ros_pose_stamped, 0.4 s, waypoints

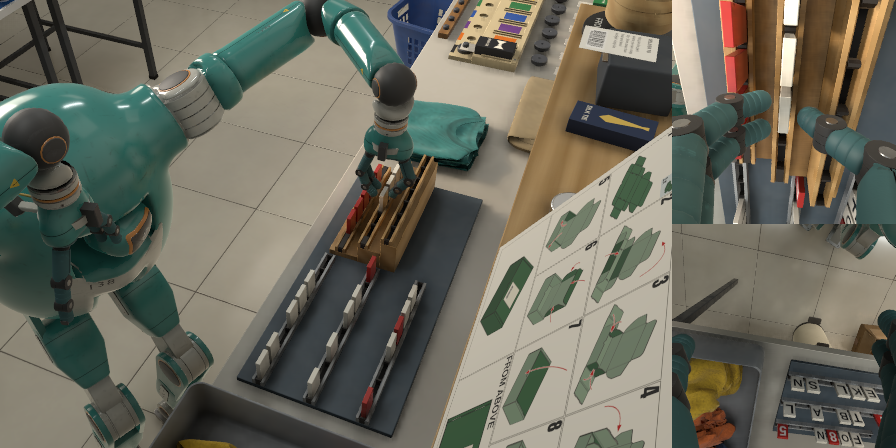R 304 -109 250, -1 0 -100, -59 81 1, 126, tips 0 -75 146, 12 74 147, -12 74 147. L 384 441 107, -3 0 -100, 93 38 -3, 18, tips 0 18 145, 12 -17 147, -12 -17 146. Camera 992 -318 963, -50 51 -70, 72 70 0
right_pose: {position: {x: 0.3039, y: -0.1089, z: 0.2500}, orientation: {x: 0.308, y: -0.951, z: -0.003, w: 0.003}}
right_gripper: {position: 0.1261}
right_thumb: {thumb_x: 0.0000, thumb_y: -0.0749, thumb_z: 0.1456}
right_index: {index_x: 0.0115, index_y: 0.0736, index_z: 0.1467}
right_middle: {middle_x: -0.0115, middle_y: 0.0736, middle_z: 0.1467}
left_pose: {position: {x: 0.3844, y: 0.4412, z: 0.1071}, orientation: {x: -0.558, y: -0.830, z: 0.008, w: 0.010}}
left_gripper: {position: 0.0184}
left_thumb: {thumb_x: 0.0000, thumb_y: 0.0184, thumb_z: 0.1453}
left_index: {index_x: 0.0115, index_y: -0.0171, index_z: 0.1465}
left_middle: {middle_x: -0.0115, middle_y: -0.0170, middle_z: 0.1464}

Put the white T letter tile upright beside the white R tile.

right_pose: {position: {x: 0.3041, y: -0.1093, z: 0.2498}, orientation: {x: 0.308, y: -0.951, z: 0.001, w: 0.002}}
left_pose: {position: {x: 0.4119, y: 0.3842, z: 0.1371}, orientation: {x: -0.562, y: -0.827, z: 0.009, w: 0.006}}
left_gripper: {position: 0.0205}
left_thumb: {thumb_x: 0.0000, thumb_y: 0.0194, thumb_z: 0.1453}
left_index: {index_x: 0.0115, index_y: -0.0183, index_z: 0.1465}
left_middle: {middle_x: -0.0115, middle_y: -0.0180, middle_z: 0.1464}
